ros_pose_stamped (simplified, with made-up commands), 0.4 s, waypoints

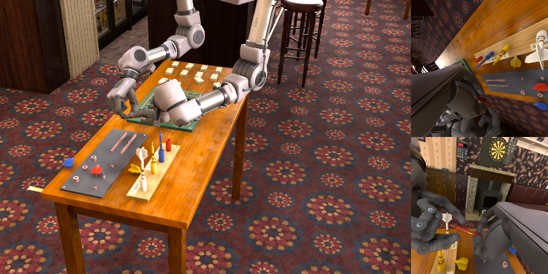R 432 -23 189, 15 46 -87, 98 4 19, 0, tips 16 37 109, 21 53 110, 5 45 62, -12 43 56, -28 40 51. L 414 23 209, 27 -89 -37, 79 -2 61, 18, tips 15 -31 124, 22 -64 125, 5 -63 125, -11 -40 66, -27 -38 60. Base. Camera 1235 1061 940, -63 -58 -52, -69 73 2
right_pose: {position: {x: 0.4319, y: -0.0229, z: 0.1886}, orientation: {x: -0.654, y: -0.713, z: -0.229, w: 0.104}}
right_gripper: {position: 0.0000}
right_thumb: {thumb_x: 0.0155, thumb_y: 0.0368, thumb_z: 0.1091}
right_index: {index_x: 0.0214, index_y: 0.0531, index_z: 0.1098}
right_middle: {middle_x: 0.0050, middle_y: 0.0446, middle_z: 0.0624}
right_ring: {ring_x: -0.0118, ring_y: 0.0432, ring_z: 0.0562}
right_little: {little_x: -0.0277, little_y: 0.0399, little_z: 0.0511}
left_pose: {position: {x: 0.4141, y: 0.0231, z: 0.2089}, orientation: {x: 0.697, y: 0.447, z: -0.154, w: 0.539}}
left_gripper: {position: 0.0179}
left_thumb: {thumb_x: 0.0149, thumb_y: -0.0307, thumb_z: 0.1243}
left_index: {index_x: 0.0219, index_y: -0.0637, index_z: 0.1251}
left_middle: {middle_x: 0.0050, middle_y: -0.0634, middle_z: 0.1247}
left_ring: {ring_x: -0.0113, ring_y: -0.0402, ring_z: 0.0658}
left_little: {little_x: -0.0271, little_y: -0.0379, little_z: 0.0596}
base: {forward: 0.0000, left: 0.0000, turn_left: 0.000}

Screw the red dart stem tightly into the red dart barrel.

right_pose: {position: {x: 0.4316, y: -0.0230, z: 0.1885}, orientation: {x: -0.654, y: -0.713, z: -0.229, w: 0.105}}
right_thumb: {thumb_x: 0.0190, thumb_y: 0.0515, thumb_z: 0.1013}
right_index: {index_x: 0.0204, index_y: 0.0400, index_z: 0.0998}
right_ring: {ring_x: -0.0117, ring_y: 0.0433, ring_z: 0.0562}
right_little: {little_x: -0.0276, little_y: 0.0399, little_z: 0.0513}
left_pose: {position: {x: 0.4123, y: 0.0223, z: 0.2058}, orientation: {x: 0.464, y: 0.657, z: -0.383, w: 0.454}}
left_gripper: {position: 0.0180}
left_thumb: {thumb_x: 0.0148, thumb_y: -0.0306, thumb_z: 0.1243}
left_index: {index_x: 0.0224, index_y: -0.0642, index_z: 0.1250}
left_middle: {middle_x: 0.0050, middle_y: -0.0639, middle_z: 0.1248}
left_ring: {ring_x: -0.0115, ring_y: -0.0402, ring_z: 0.0659}
left_little: {little_x: -0.0274, little_y: -0.0378, little_z: 0.0591}
base: {forward: 0.0003, left: -0.0002, turn_left: 0.000}
